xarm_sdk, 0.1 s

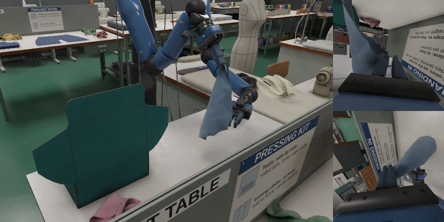R 563 -96 465, 67 1 -74, -74 -1 -67, 2. L 600 -20 206, 34 -92 -21, 94 35 0, 22. Base. Camera 1158 -789 724, -70 54 -46, 60 80 3
right.set_servo_cartesian([562.9, -96.2, 465.0, -137.8, 0.0, -89.2])
right.set_gripper_position(15)
left.set_servo_cartesian([600.3, -20.4, 206.4, 179.3, 78.1, 109.7])
left.set_gripper_position(201)
base.move(0.0, 0.0, 0.0)

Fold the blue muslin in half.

right.set_servo_cartesian([563.1, -96.1, 465.0, -137.7, 0.0, -89.2])
right.set_gripper_position(0)
left.set_servo_cartesian([604.8, -31.6, 205.1, 179.0, 78.0, 109.5])
base.move(0.0, -0.2, 0.0)
